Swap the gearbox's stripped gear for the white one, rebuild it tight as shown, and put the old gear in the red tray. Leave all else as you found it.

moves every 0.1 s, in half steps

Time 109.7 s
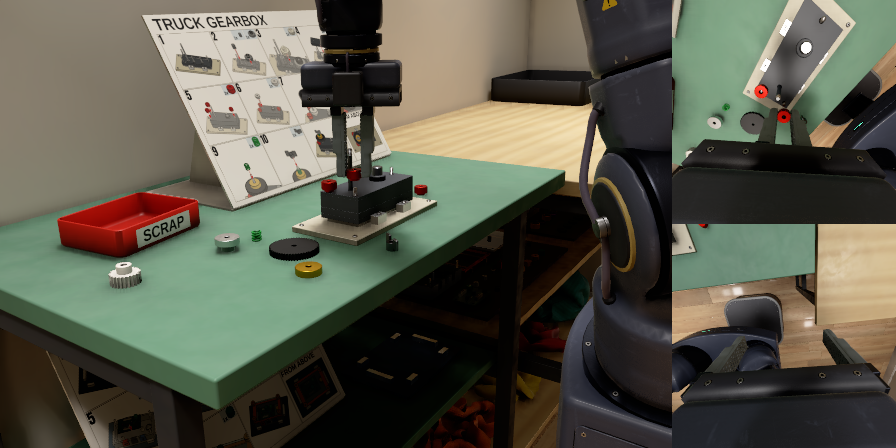C518 R596514487500600500562500578110e666461451 L504547441500600500599500484018e544454382

L493526420
L493544420500498500500
L496556431
L497556452
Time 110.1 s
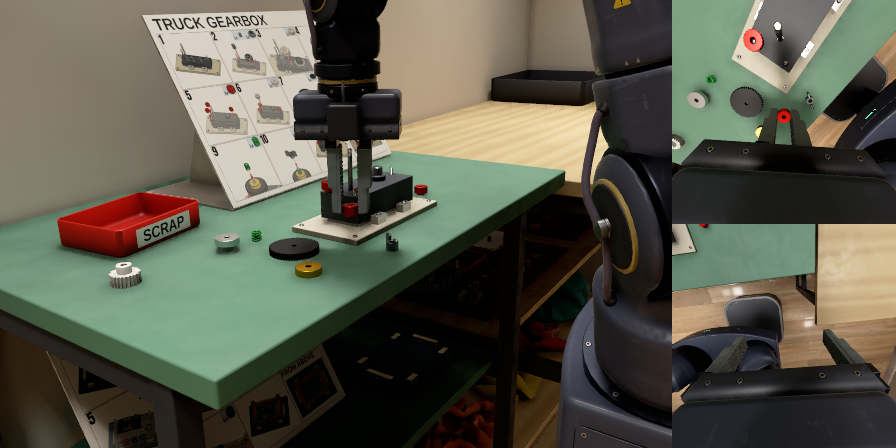C518 R596514486500600500562500578110e666461451 L503555426500600500599500485018e542453374

L499550471
L499536488
L502524496
L502510499
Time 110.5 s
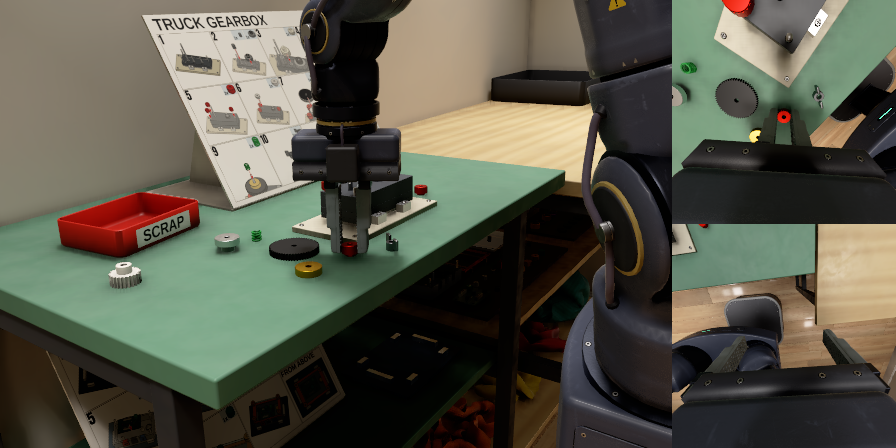C518 R596514487500600500562500578110e666461451 L503564422500600500599500485018e540454377

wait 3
L502498499500500500510
L502500499500500500506
hold
hold
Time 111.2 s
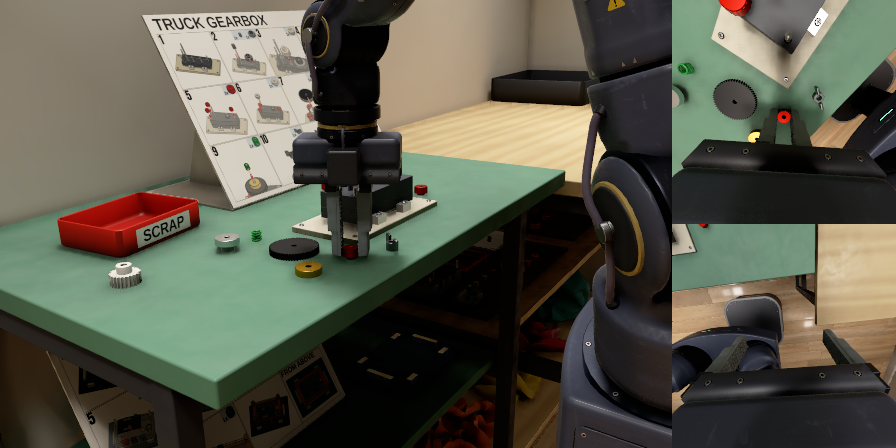C518 R596514487500600500562500578110e666461451 L503564423500600500599500485018e540454377

hold
hold
L502492499
L502482499
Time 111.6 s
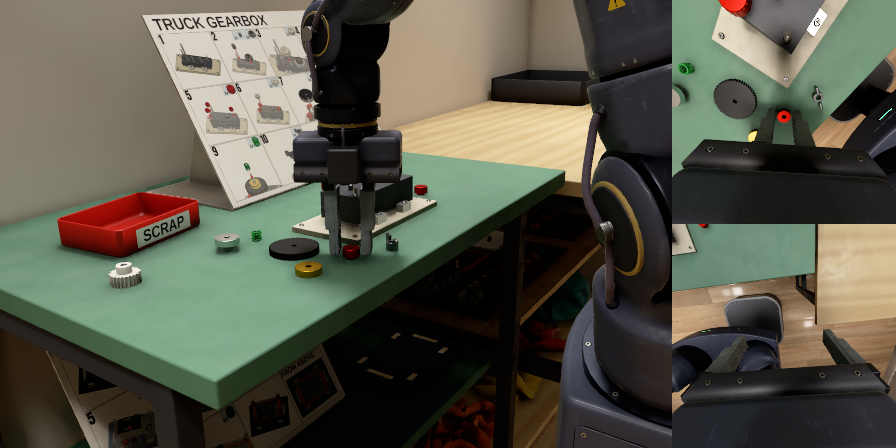C518 R596514487500600500562500578110e666461451 L503563423500600500599500485024e540454377

L500474500500526500500
L500472503500568497500
L498472504502600496500
L498474507504610495500
